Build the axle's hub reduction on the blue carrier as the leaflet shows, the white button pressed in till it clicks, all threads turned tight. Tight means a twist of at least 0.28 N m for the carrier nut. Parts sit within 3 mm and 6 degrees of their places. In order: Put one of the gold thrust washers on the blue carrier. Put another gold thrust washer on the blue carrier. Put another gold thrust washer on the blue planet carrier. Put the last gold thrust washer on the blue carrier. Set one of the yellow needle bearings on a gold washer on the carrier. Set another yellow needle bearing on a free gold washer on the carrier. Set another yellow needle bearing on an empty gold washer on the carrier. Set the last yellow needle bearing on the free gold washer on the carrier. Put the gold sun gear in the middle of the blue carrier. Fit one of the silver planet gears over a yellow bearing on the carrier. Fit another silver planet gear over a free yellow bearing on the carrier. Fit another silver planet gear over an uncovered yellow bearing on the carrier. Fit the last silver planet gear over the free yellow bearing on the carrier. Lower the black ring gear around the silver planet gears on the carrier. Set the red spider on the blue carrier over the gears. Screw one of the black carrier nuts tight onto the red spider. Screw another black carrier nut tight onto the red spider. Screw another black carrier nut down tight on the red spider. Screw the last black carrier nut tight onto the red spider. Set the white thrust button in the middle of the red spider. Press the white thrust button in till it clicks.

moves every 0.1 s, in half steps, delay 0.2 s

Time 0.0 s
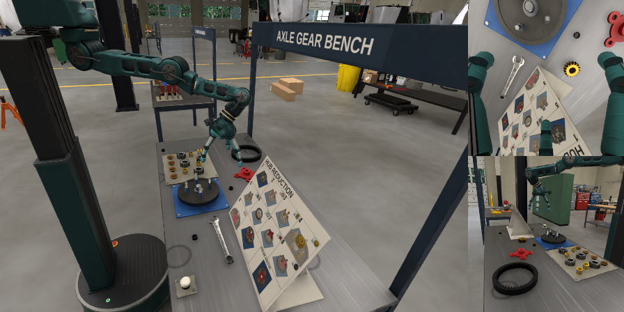C529 R491618462500600500594500533148t500416653i573542653m427542653e446540479

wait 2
R503498505502496500500
R508496512504488499500
R513492519507480497500
R520486524509472498500
R522484533511464498500
R521482539513458498500
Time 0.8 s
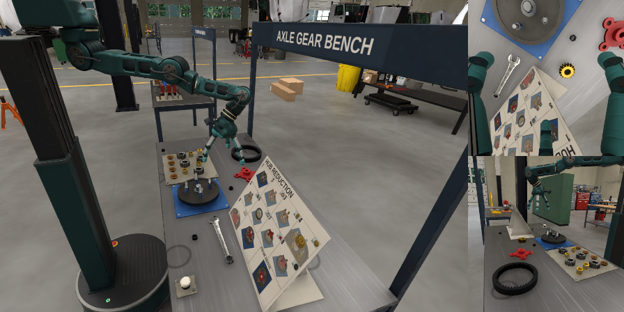C529 R493616465501600504590497543148t500416653i573542653m427542653e446540481

R522476541513452498500e504514523
R519474547512446500500e500530529
R515472548512440502500e502522529
R511466549511436504500e502516531
R505462546509434506500
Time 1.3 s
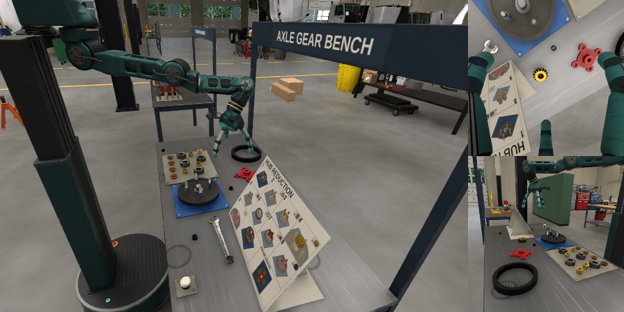C529 R498610476497599515563491577148t500416653i573542653m427542653e446544488

R500462543506432509500
R494460540504432511500
R491456533502432511500
R486458528499436514500
R485458524497438516500
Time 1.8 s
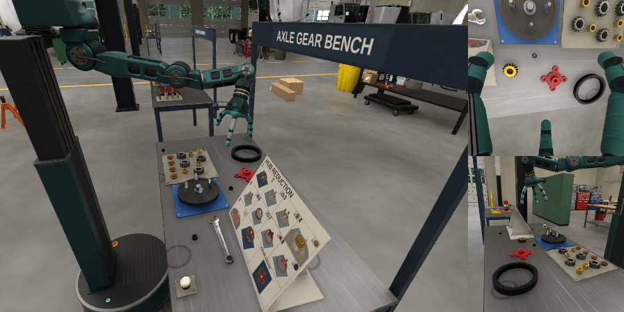C529 R498600488479597514507487599148t500416653i573542653m427542653e446549497

R484458517495442515500
R484460511493446515500
R484462509493452515500
R487464505491458513500
R489470502492464511500
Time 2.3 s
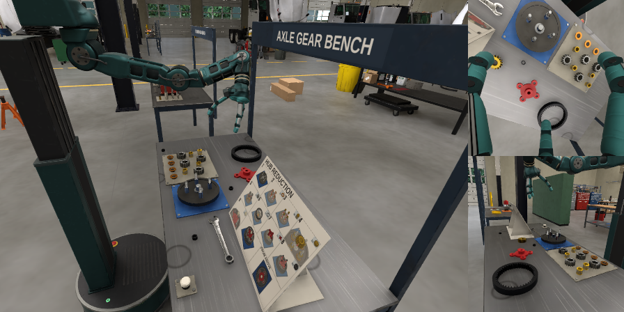C529 R494588492464593493456489589148t500416653i573542653m427542653e444552505

R491474502494470511500
R494480501494478509500
R496484499495484505500
R496492499497490504500
hold
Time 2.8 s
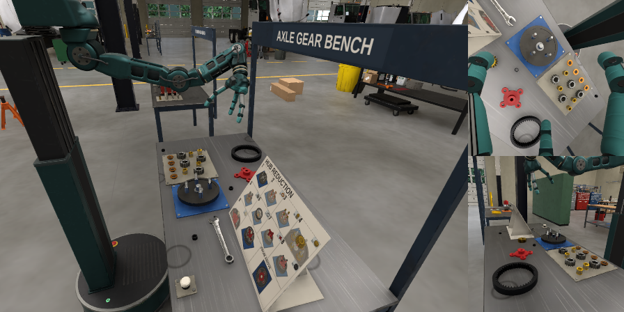C529 R492581492460589478434489575148t500416653i573542653m427542653e443553508

hold
hold
R496530509501502496500t500505500i495497500m505497500
R492564521502500492500t500511500i491495500m509495500
R484596531502500490500t500512500i490494500m510494500
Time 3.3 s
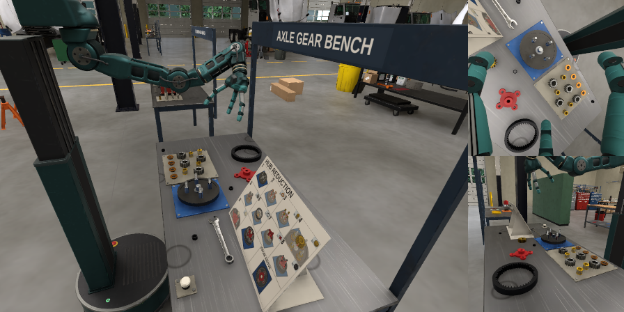C529 R491582493460588475432489572148t500417653i572541653m428541653e442556509

R476612536502500488500t500509500i491495500m509495500
R466620538505500487500t500506500i491495500m509495500
R456618536505500487500t500505500i491495500m509495500
R447616532505500487500t500505500i491495500m509495500
R441612529507500487500t500506500i491495500m509495500
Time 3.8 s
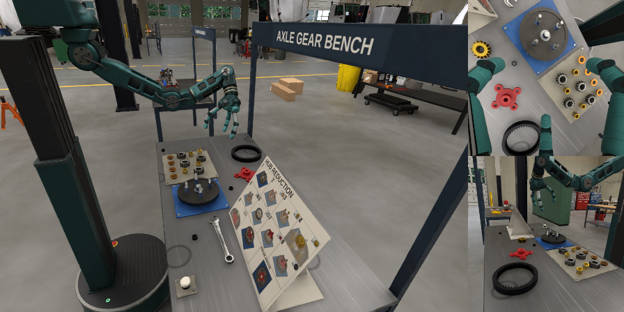C529 R484612502470593478430495572116t500432653i557533653m443533653e429581512

R432608525509500487500t500508500i490494500m510494500
R424602522509500485500t500508500i490494500m510494500
R414596520509500485500t500508500i490494500m510494500
R405590514509502487500t500508500i490494500m510494500
R398580508511502486500t500508500i490494500m510494500
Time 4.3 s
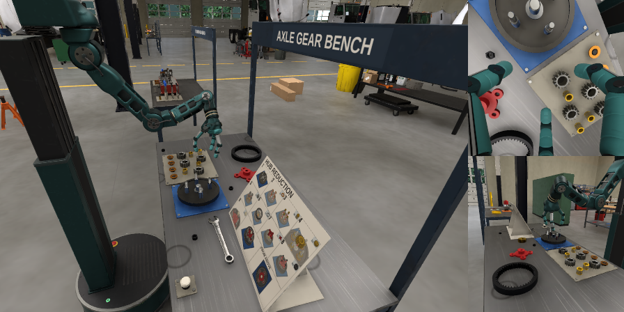C529 R465641509483597484430499571088t500443653i543525653m457525653e403603509

R391570505511500486500t500508500i489494500m511494500
R382558497513500486500t500511500i495497500m505497500
R381546493513502488500t500512500i495497500m505497500
R394530489512502490500t500512500
R417518487510500492500t500504499i494496498m506496498
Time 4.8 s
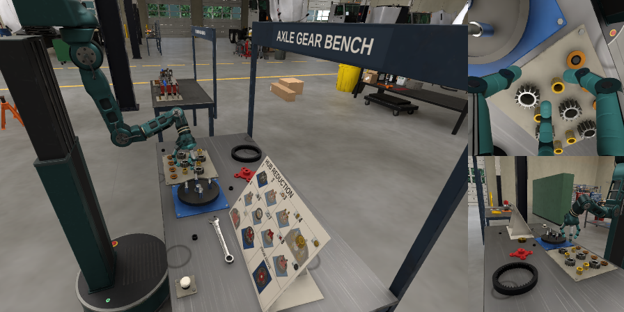C529 R436658510496600495431501572060t500457653i531518653m469518653e367615497

R455508493t500515495i479488491m521488491
R486502497502500500500t500504500i499500500m501500500
Rt500512497i490494496m510494496
Rt500497502i511506504m489506504
hold
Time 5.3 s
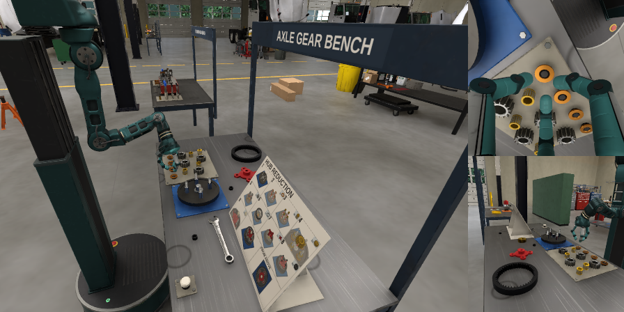C529 R424660508500600500431500572034t500470651i520511650m480511650e354615490

hold
R502526502
R505550505
R505552505
R504538503
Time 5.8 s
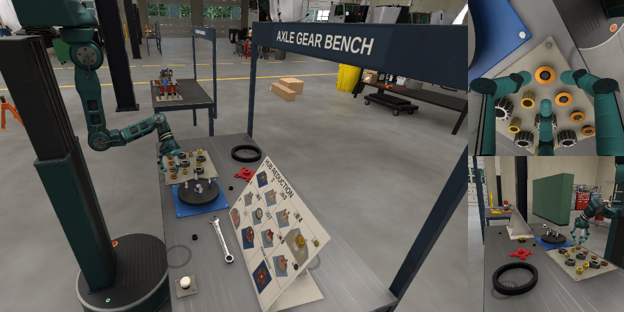C529 R425664508500600500431500572048t500468652i528516652m472516652e355615491

R500528500
R498522500
R500514500
hold
hold
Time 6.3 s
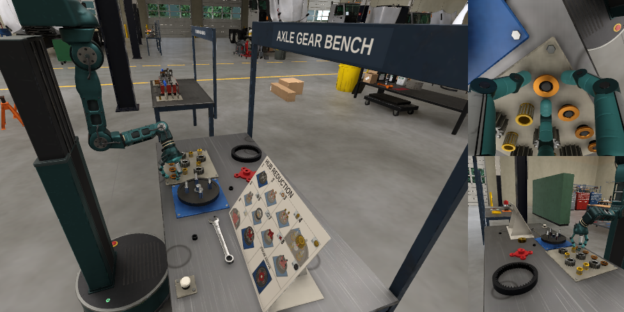C529 R425673509500600500431500572049t500468652i528516652m472516652e355615491

R500500500t500502500i498499500m502499500
Rt500504500i496498500m504498500
Rt500504500
Rt500504500i496498500m504498500
Rt500504500i496498500m504498500
Rt500504500i496498500m504498500
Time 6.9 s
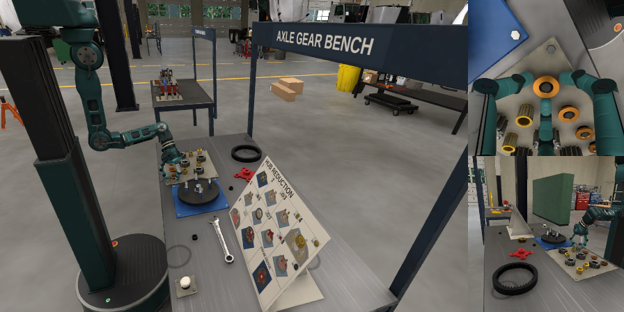C529 R425673509500600500431500572041t500472652i525515652m475514652e355615491

Rt500504500i496498500m504498500
Rt500499500i499500500m501500500
Rt500504498i493496497m506496497
Rt500510496i487493494m512493494
Rt500514495i483490492m516491492
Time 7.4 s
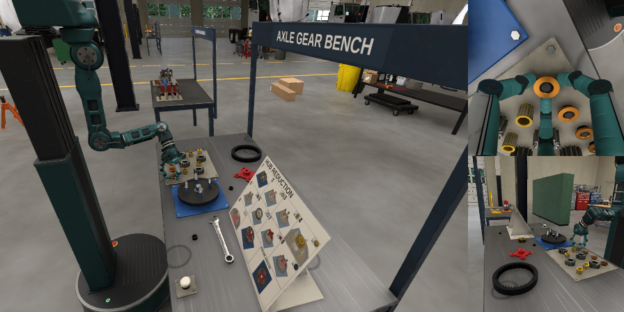C529 R425673509500600500431500572035t500475653i523513653m478513653e355615491

Ri485491493
Rt500512495
hold
hold
R502474498
R507448495500502500500
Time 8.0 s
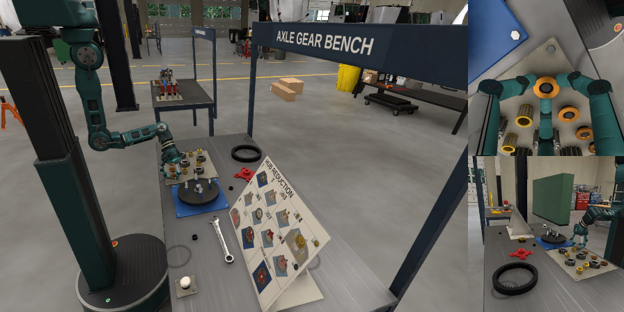C529 R425673509500600500431500572032t500476652i521512652m479512652e355615491

R525438485500506500500
R544438472500510500500
R558440463500512500500
R566444456500514500500
R571448453500514500500
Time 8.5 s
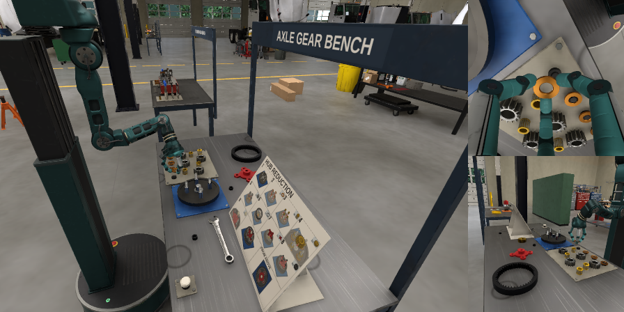C529 R432660505500600500435500576032t500476652i521512652m479512652e362615494

R575454452498514500500
R577466450498514500500
R580480449500516500500
R582490447500516500500
R582496445498514500500
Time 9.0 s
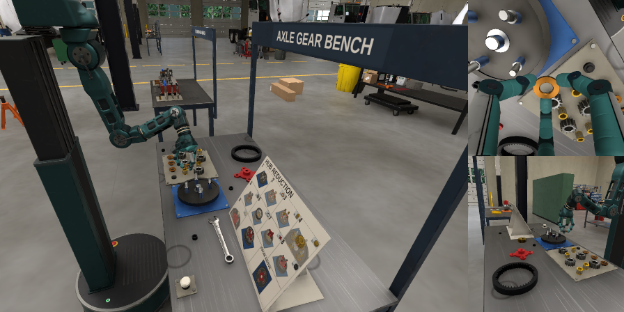C529 R452648492500600500446500584032t500476652i521512652m479512652e383612497

R582498445498514500500
R577500450498514500500
R547500469
R515498489
R500498500500500498500
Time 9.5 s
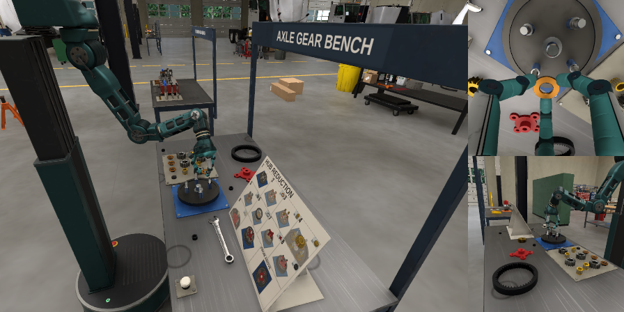C529 R473647478499600500457499590032t500476652i521512652m479512652e402605494

hold
R498500502
hold
hold
R502522502496500499500
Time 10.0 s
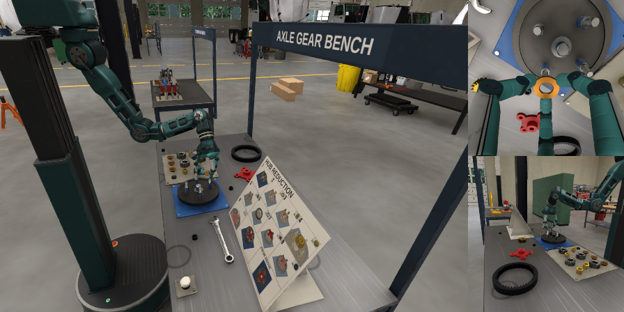C529 R474647477500600500457500590032t500476652i521512652m479512652e402605494

R502544502494500501500
R502554502
R502552500
R500544500
R500532498
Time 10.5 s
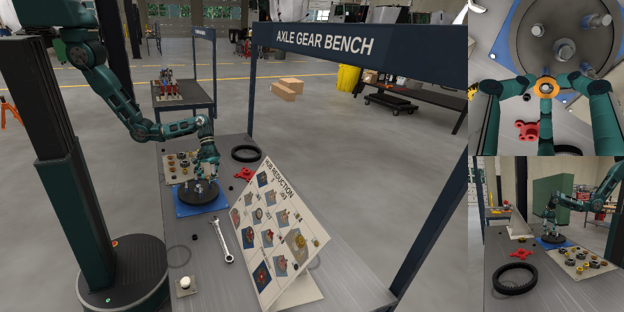C529 R474655478499600497457502590032t500476652i521512652m479512652e401606495

R500526500
R498526500t500509496i489493495m511493495
R500516500t500503499i496498499m504498499
Rt500499500i501500500m499500500
Rt500499500i501501500m499501500
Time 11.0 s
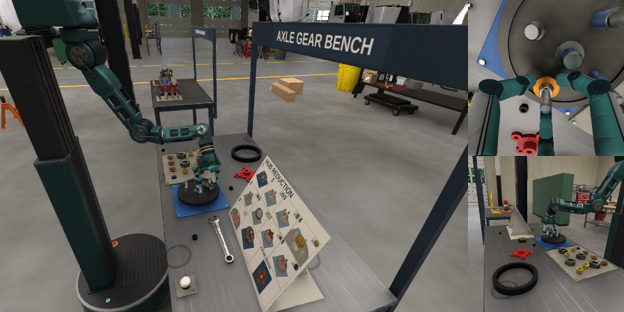C529 R474665477499600497457502590032t500476652i521512652m479512652e401606495

Rt500498500i501501500m499501500
Rt500498500i502501500m498501500
hold
Rt500498500
Rm499501500
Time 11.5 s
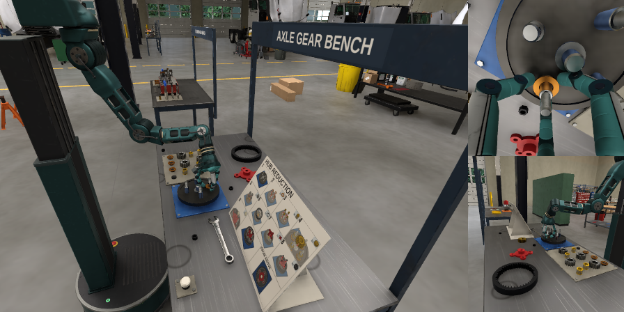C529 R474665477499600498457502590038t500473652i524514652m477513652e401606495

Rt500498500i501501500m499501500
hold
Rm499501500
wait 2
R500468500
R500436502t500497500i503502500m497502500
R492424509
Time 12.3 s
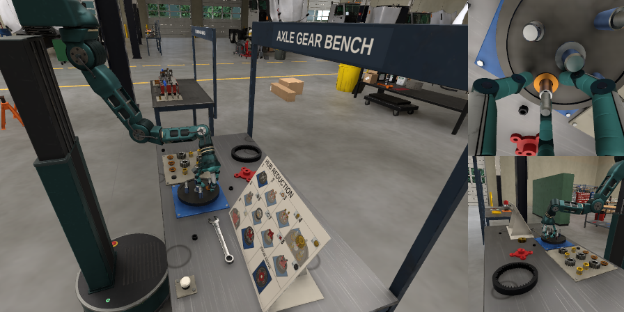C529 R474664477499600498457502590043t500470652i526515652m474515652e401606495

R478432518500498500500
R453454540502494500500
R431478562502488502500
R418494573500486502500
R416500575500488500500
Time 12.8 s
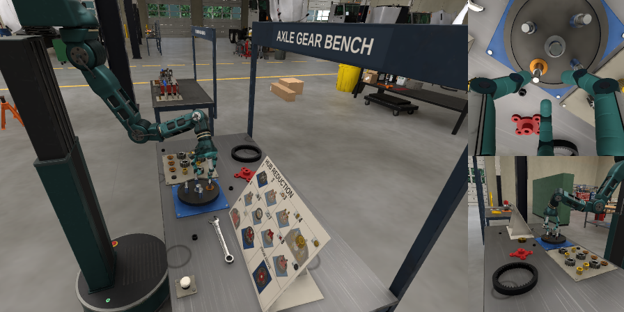C529 R467648484500600498454502589049t500467652i529517652m472516652e394609497

R418508573502488500500
R418516571502488502500
R421526570502488502500
R421532570504488501500
R421536570504488501500
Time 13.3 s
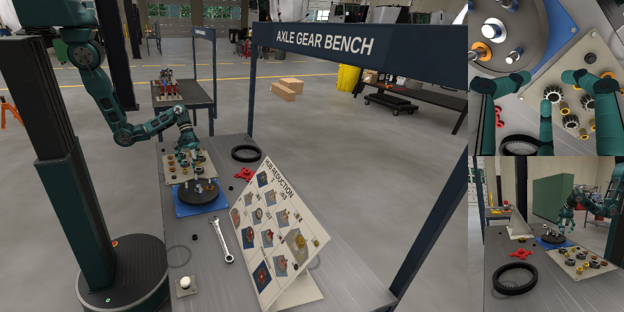C529 R445649503500600498444502583049t500467652i529517652m471516652e374614499

R423536570502488502500
R423538568502488502500
R428536563502490500500
R455522540502494500500
hold
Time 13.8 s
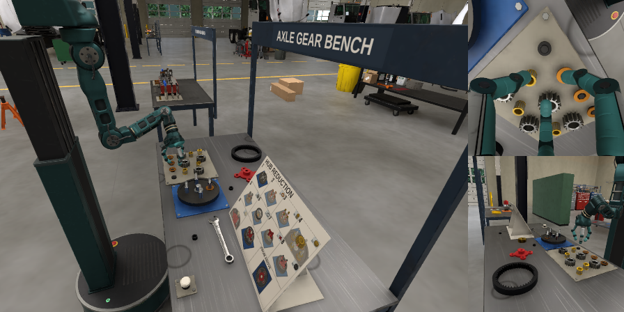C529 R424659522500600499435501576049t500467652i529517652m471516652e362615494

R500502502
hold
R502506500
R500534502
R500560502
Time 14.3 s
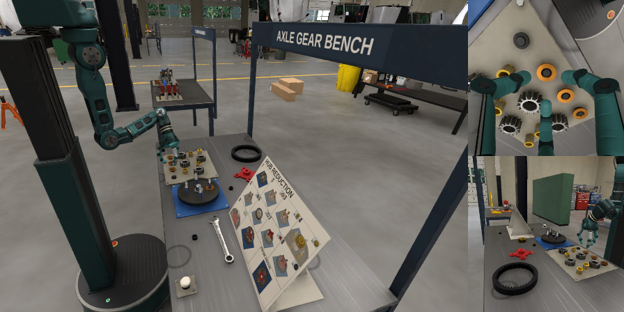C529 R420661525500600500434500575049t500467652i529517652m471516652e361615494

R498560500
R500542500
R500520500
R500506500
hold
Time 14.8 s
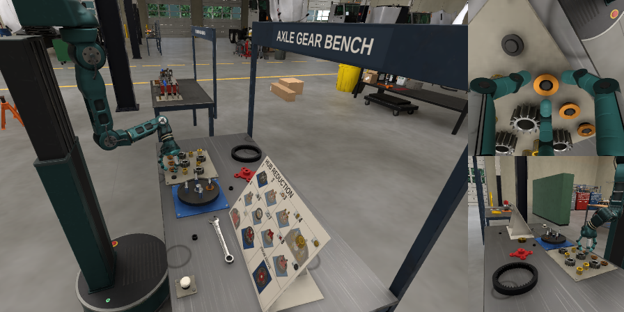C529 R420673526500600500434500575049t500467652i529517652m471516652e361615493

Rt500502500i498499500m502499500
Rt500504500i496498500m504498500
Rt500504500
Rt500504500i496498500m504498500
Rt500504500i496498500m504498500
Rt500504500i496498500m504498500
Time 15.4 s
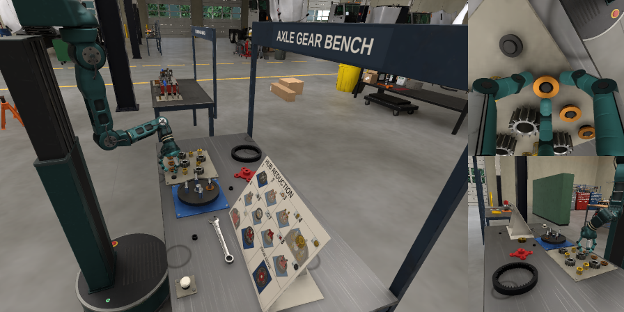C529 R420673526500600500434500575043t500471652i526515652m474515652e361615493

Rt500504500i496498500m504498500
Rt500505500i496498500m504498500
Rt500502499i497498499m503498499
Rt500507497i490494496m509495496
Rt500511494i484491492m515491492
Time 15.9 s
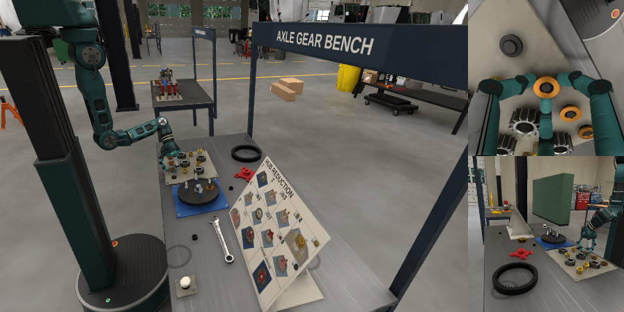C529 R420673526500600500434500575035t500475653i523513653m478513653e361615493

Rt500513495i483491492m516491492
Rt500512495
hold
hold
hold
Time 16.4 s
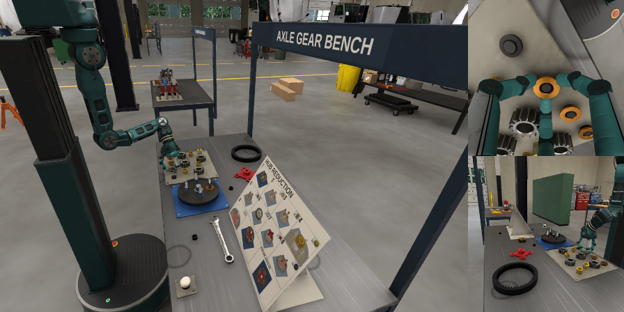C529 R420673526500600500434500575032t500476652i521512652m479512652e361615493

R502472498
R508446491
R529438469
R549444447
R564450435
R569456430
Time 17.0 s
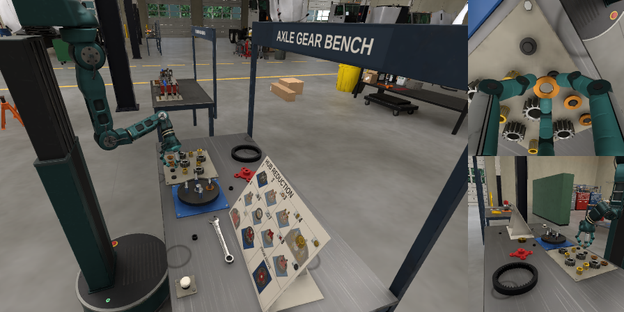C529 R426662519500600500434500575032t500476652i521512652m479512652e362615494

R569458428
R569458428
R570462426
R570470424
R572480425
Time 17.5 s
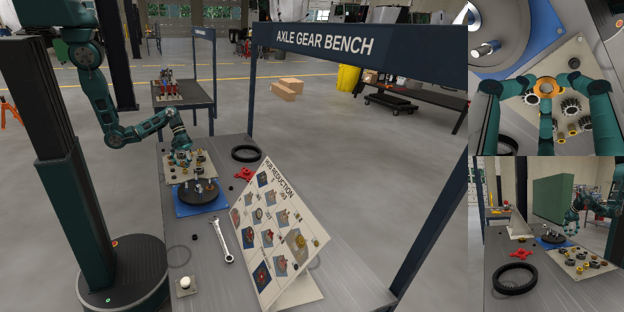C529 R444650500500600500434499575032t500476652i521512652m479512652e373614497

R567488428
R544494456
R515498485
hold
hold
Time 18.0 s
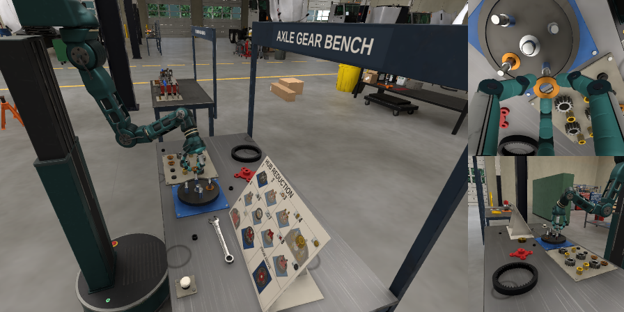C529 R458647486500600500434500575032t500476652i521512652m479512652e384612496

hold
hold
R500524502
R500546502498500502500
R498554502
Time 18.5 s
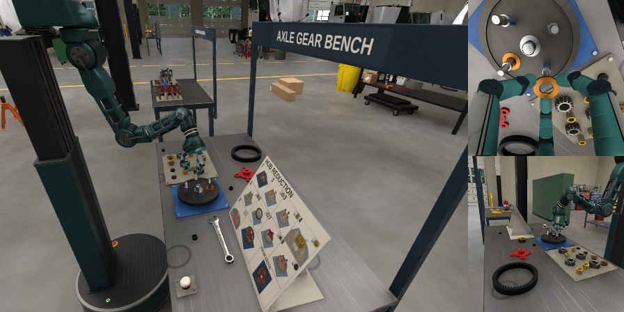C529 R458649486500600500434500575032t500476652i521512652m479512652e384612496

R500550502
R500540500
R500532498
R498528498
R498526502t500509497i488493495m511494495
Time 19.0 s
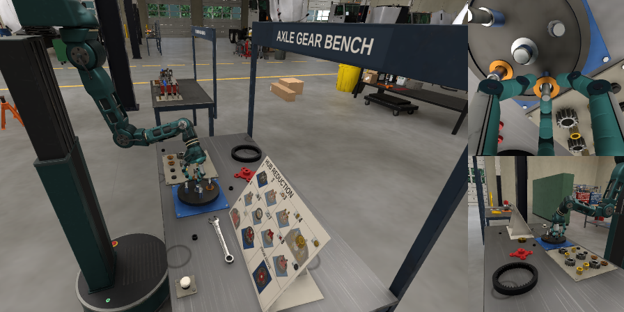C529 R458661486499600499434501575032t500476652i521512652m479512652e381613496

R500514502t500503499i496498499m504498499
Rt500499500i501500500m499500500
Ri501501500m499501500
Rt500499500i501501500m498501500
R500500500t500498500i502501500m498501500
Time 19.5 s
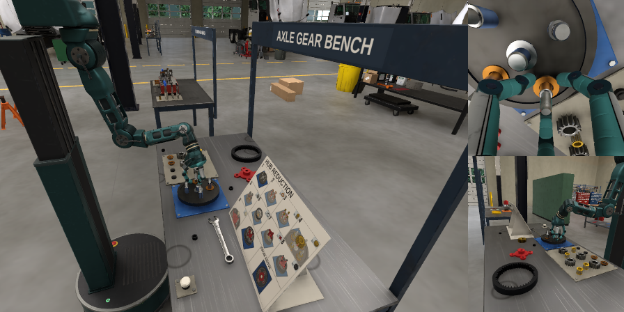C529 R458665486499600499434501575035t500475652i523513652m478513652e381613496

hold
Rt500498499
Rt500498500m498501500
Ri501501500
hold
hold
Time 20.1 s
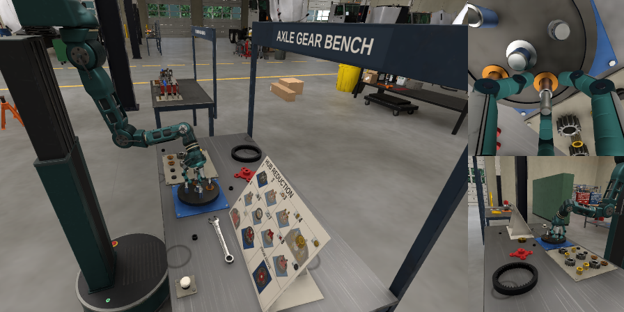C529 R458665486499600499434501575042t500471652i525515653m475515652e381613496

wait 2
R500468500t500499500
R498436502t500497500i502501500m497502500
R495426507i503502500
R486434520t500497500
R466454546502498502500
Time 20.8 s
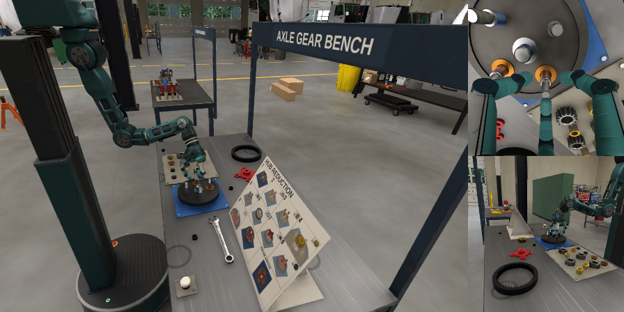C529 R457656486500600499434501575045t500469652i526515653m474515652e381613496

R445478571
R435502583500496500500
R434514585
R436522585502498500500
R438526584502498500500
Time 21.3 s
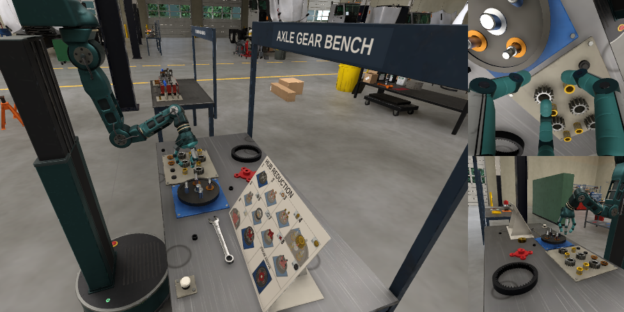C529 R443649505500600499432501574050t500467652i529517653m472516652e373614498

R436528583502496500500
R436528583
R436526583502498502500
R436526583502496502500
R436526583
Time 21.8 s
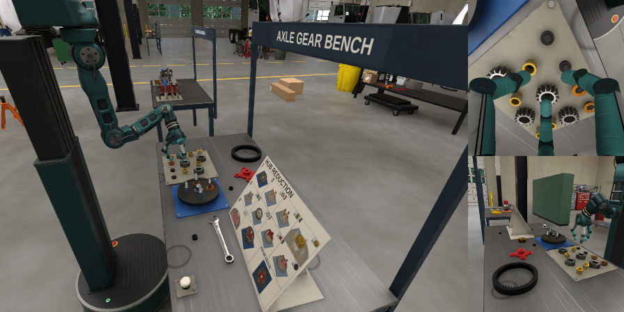C529 R426656527500600499430501572050t500467652i529517653m472516652e366615498

R442524578502498500500
R464516550
hold
hold
hold
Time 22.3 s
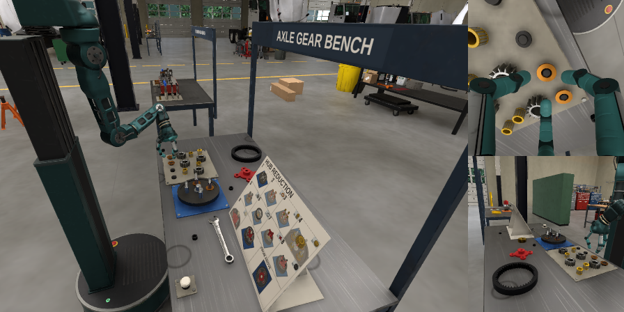C529 R414661542501600499429501571050t500467652i529517653m472516652e366615501

hold
R502534500
R502564502
R500562500
R500540500
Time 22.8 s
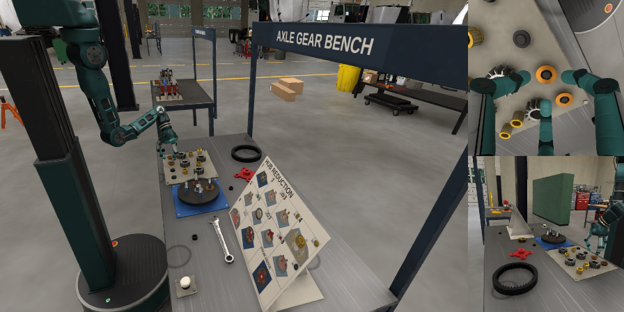C529 R415666542500600500429500571050t500467652i529517653m472516652e366615500

R500520498
hold
R500500500
Rt500502500i497499500m502499500
Rt500505500i496497500m504498500
hold
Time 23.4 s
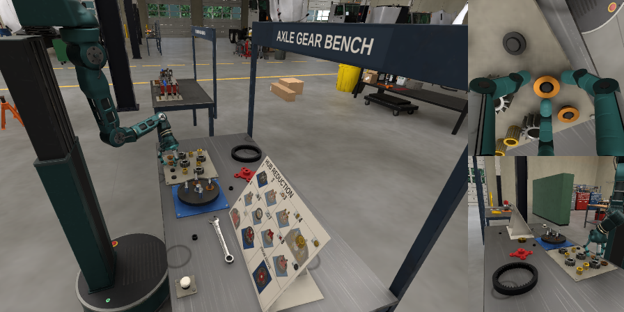C529 R415673542500600500429500571050t500467652i529517653m472516652e366615500

Rt500505500i496497500m504498500
Rt500505500i496497500m504498500
Rt500505500i496497500m504498500
Rt500505500i495497500m504498500
Rt500502499i497498499m502499499
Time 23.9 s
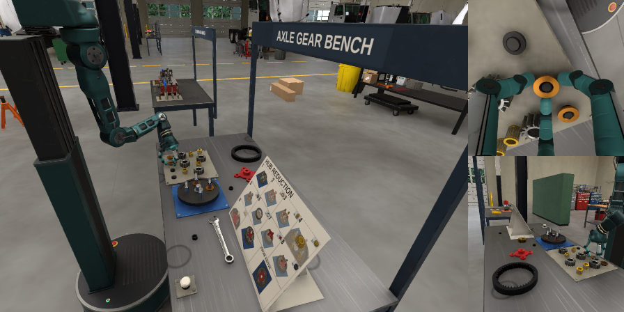C529 R415673542500600500429500571036t500474652i523513653m477513652e366615500

Rt500506497i491495495m509495496
Rt500511495i485491492m515492493
Rt500513494i483490491m516491492
Ri484491493
Rt500512495
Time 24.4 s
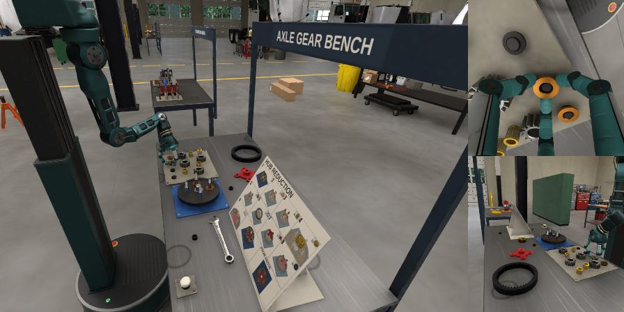C529 R415673542500600500429500571032t500476652i521512652m479512652e366615500

hold
hold
R503472496
R507446487
R518444459
